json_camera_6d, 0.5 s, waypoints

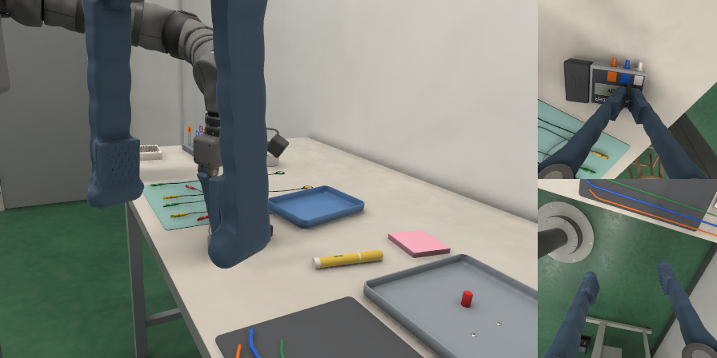R -53 12 210, -5 95 30, 80 22 -56, 85. L -75 82 658, -4 95 31, -61 22 -76, 4. Camera 320, 5 -95 -31
{"right": {"position": [-0.053, 0.012, 0.210], "rotation": [0.601, -0.214, 0.770, 0.798, 0.220, -0.561], "gripper": 0.085}, "left": {"position": [-0.075, 0.082, 0.658], "rotation": [0.794, 0.221, -0.566, -0.606, 0.219, -0.765], "gripper": 0.004}}

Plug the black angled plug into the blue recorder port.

{"right": {"position": [-0.053, 0.012, 0.210], "rotation": [0.601, -0.214, 0.771, 0.798, 0.220, -0.561], "gripper": 0.085}, "left": {"position": [-0.069, 0.017, 0.654], "rotation": [0.906, 0.265, -0.331, -0.402, 0.293, -0.867], "gripper": 0.000}}
